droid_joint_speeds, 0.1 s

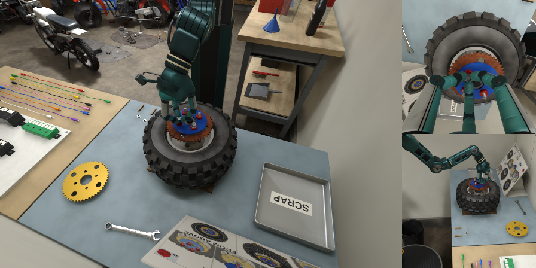R joints -8 30 81 -23 -78 -146, 597 30 222, -1 -1 -100, -89 47 0, 8, tips 0 -13 152, 11 6 152, -11 6 151. Torso joints 835. Base. Camera 964 174 615, -63 -13 -77, -22 98 1

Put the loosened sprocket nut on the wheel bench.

[0.10, -0.05, 0.11, 0.58, 0.15, -0.88, 1.00, 0.000, 0.000, 0.000, 0.000, 0.000, 0.000, 0.000, 0.000, 0.000, 0.000, 0.000, 0.000, 0.00]
